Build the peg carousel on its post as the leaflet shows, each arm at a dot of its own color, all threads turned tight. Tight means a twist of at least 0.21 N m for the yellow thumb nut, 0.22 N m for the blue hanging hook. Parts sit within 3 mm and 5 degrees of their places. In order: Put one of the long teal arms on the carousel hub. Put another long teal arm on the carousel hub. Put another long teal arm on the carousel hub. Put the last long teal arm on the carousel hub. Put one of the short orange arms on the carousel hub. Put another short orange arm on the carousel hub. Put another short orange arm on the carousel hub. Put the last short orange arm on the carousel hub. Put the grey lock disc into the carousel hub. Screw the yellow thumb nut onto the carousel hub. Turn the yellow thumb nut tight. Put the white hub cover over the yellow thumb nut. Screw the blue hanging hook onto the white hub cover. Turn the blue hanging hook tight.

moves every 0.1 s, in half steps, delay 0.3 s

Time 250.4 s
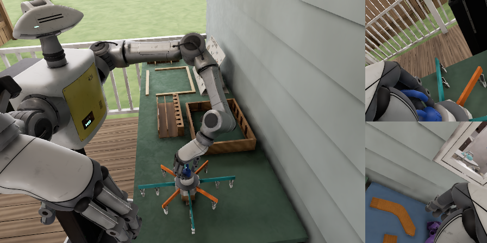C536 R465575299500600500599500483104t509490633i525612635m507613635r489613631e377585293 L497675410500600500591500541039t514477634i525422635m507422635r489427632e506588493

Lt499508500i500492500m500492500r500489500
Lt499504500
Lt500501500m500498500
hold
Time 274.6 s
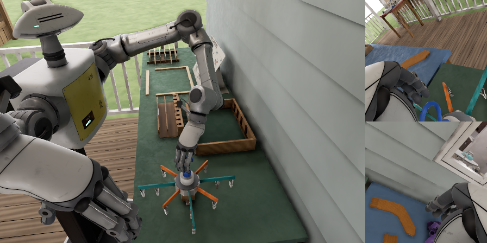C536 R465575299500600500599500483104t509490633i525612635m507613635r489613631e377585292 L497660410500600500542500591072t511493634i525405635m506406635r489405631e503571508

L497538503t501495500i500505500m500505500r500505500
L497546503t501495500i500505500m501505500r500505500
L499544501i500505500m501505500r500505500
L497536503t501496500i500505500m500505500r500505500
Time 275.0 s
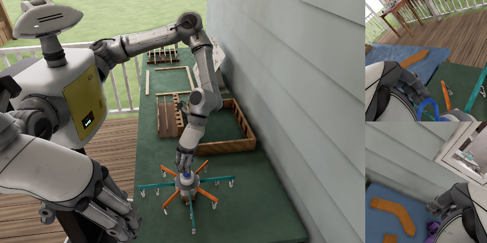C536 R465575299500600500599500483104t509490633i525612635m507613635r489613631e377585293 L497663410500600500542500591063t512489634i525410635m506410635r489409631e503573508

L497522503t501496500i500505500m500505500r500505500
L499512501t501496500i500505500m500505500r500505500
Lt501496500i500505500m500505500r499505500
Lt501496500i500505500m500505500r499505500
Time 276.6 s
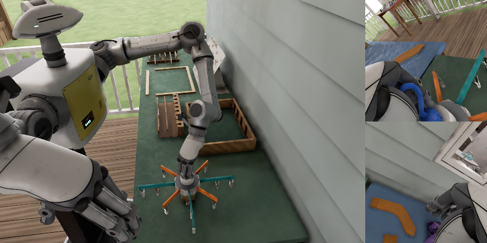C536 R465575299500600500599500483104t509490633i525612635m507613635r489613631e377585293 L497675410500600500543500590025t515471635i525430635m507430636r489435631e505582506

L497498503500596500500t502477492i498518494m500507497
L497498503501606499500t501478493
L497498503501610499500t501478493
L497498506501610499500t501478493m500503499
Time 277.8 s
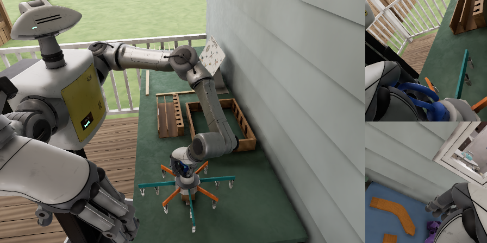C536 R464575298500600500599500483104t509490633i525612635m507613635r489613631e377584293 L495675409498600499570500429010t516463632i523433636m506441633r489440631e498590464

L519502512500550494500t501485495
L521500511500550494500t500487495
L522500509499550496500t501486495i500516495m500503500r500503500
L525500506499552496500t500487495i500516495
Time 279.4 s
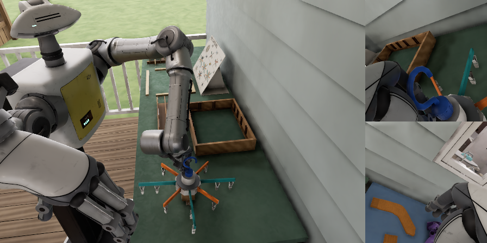C536 R464575300500600500599500483104t509490633i525612635m507613635r489613631e377584293 L493675412499600502435500424000t518453630i521443634m506446632r489445631e491571455

Lt501485494m500503499
L504502499500500500500t501485494
hold
Li499510496
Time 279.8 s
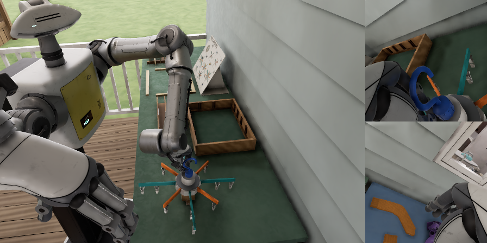C536 R464575300500600500599500483104t509490633i525612635m507613635r489613631e377584293 L493675412499600502432500426000t518454631i523445634m506447632r489445631e491571456

Lt503486493
Lt503486493i499509496
Lt503487493
L504500502t501494496i500501499m500496501r500494501
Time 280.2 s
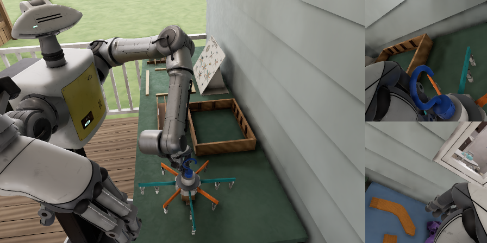C536 R465575299500600501599500483104t509490633i525612635m507613635r489613631e377584293 L493675413498600503432501426000t518454631i524445634m506447633r489445631e491571455

L497496508t497516502i502481503m501481503r500483502
L485492517t494535503i503462504m501468504r500465500
L475484526t494536503i503462503m500469502
L474456527497500500500t496526501i499478499
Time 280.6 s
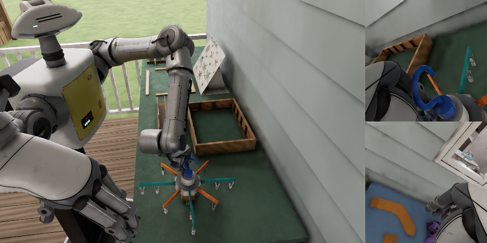C536 R465575299500600500599500483104t509490633i525612635m507613635r489613631e377584293 L492675413499600503432501426000t518454630i525446634m506446633r489444632e491570456

L480422519t498511500i498491498m499489499r500492499
L484398509497498500500i498497499
L487386501t500501500i499500499
L482390487499500499500t500499500
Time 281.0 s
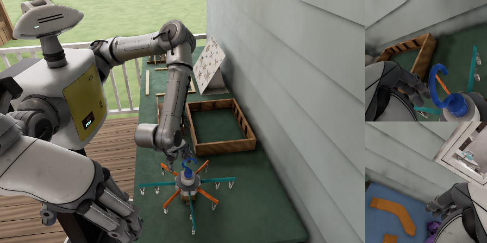C536 R465575299500600500599501483104t509490633i525612635m507613635r489613631e377584293 L489670417499600501432500427066t512491633i527407637m507411636r488410632e491565459

L468404472r500499500
L466428469
L471450475499500501500t500499501i500501500e475474485
L483472485
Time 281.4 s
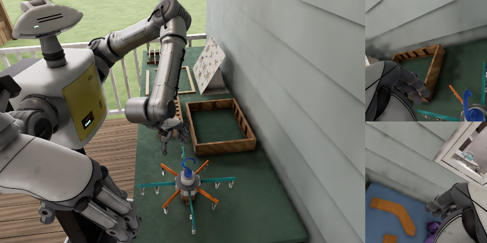C536 R465575299500600500599500483104t509490633i525612635m507613635r489613631e377584293 L486647416500600500432500426073t511495633i525405636m506406636r488405631e487549465

Lt500499500
L497498503
hold
hold
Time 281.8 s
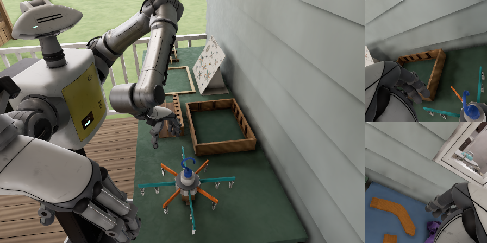C536 R465575299500600500599500483104t509490633i525612635m507613635r489613631e377584293 L480635410500600499432499426072t511494634i525405636m506406636r488405631e481543464

hold
hold
hold
hold
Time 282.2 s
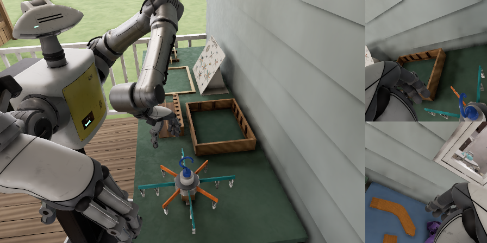C536 R465575299500600500599500483104t509490633i525612635m507613635r489613631e377584293 L480635410500600499432499426071t512493634i525405636m506406636r488405631e481543463

hold
hold
hold
hold
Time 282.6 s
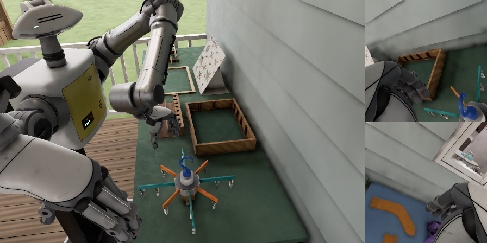C536 R465575299500600500599500483104t509490633i525612635m507613635r489613631e377584293 L480635410500600499432499426071t511493634i525405636m506406636r488405631e481543463

hold
hold
hold
hold
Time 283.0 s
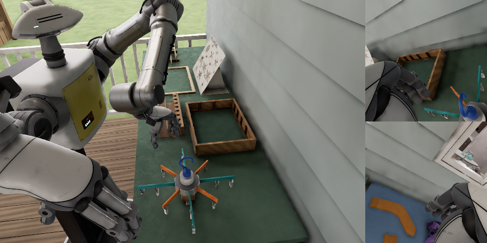C536 R465575299500600500599500483104t509490633i525612635m507613635r489613631e377584293 L480635410500600499432499426071t511493634i525405636m506406636r488405631e481543463

done
